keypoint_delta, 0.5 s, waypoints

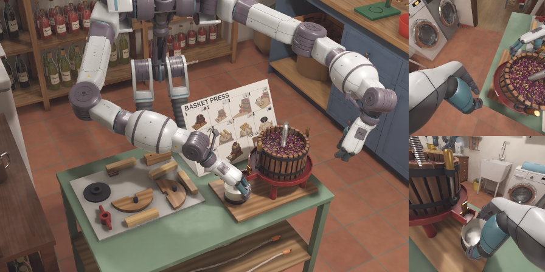R 160 1379 1432, 28 92 28, 72 0 -69, 80, tips 22 7 153, 29 108 155, 6 107 154. L 525 1203 1452, -15 85 50, 28 -45 85, 3, tips 21 -41 153, 24 -76 155, 9 -54 93. Base. Camera 1449, 2 62 78, 100 -3 0

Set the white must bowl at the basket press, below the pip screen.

R503510501510502488489501509t501515500i500491500m500494499 L500500500502499504499503496t500500500i500500500m500499499 B500500500
